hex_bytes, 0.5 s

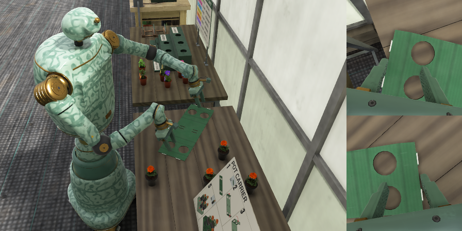R -1 1062 1066, 36 93 -11, -34 2 -94, 56. L 174 1062 1422, 34 92 -18, -42 -2 -91, 56. Base. Camera 1919, 0 63 77, 100 -1 0

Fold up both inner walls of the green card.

7A48689B58483EC82F7DA7987B99E67733D08CD7DA800800800
